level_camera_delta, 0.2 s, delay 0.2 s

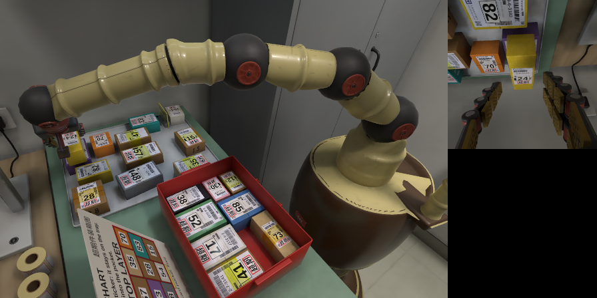R -447 498 623, -35 73 59, -86 0 -50, 63. Base. Camera 672, 3 65 76, 100 -5 0

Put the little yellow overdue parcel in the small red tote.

R482537530500500500500 B500500500
